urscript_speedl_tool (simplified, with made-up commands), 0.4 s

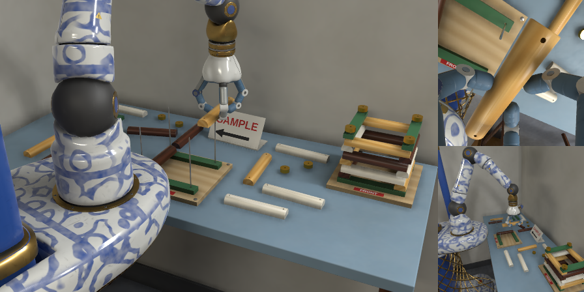R 5 484 1097, -1 100 1, 90 1 -43, 33, tips 0 -28 133, 19 12 132, -19 12 132. Base. Camera 1463, 0 46 89, 100 0 0

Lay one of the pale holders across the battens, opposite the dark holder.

speedl(in_tool([-0.055, -0.054, 0.035, 0.00, 0.00, 0.00]), a=5)
rq_move(223)
set_thumb([0.000, 0.000, 0.000])
set_index([0.000, 0.000, 0.000])
set_middle([0.000, 0.000, 0.000])
set_base([0.000, 0.000, 0.000])
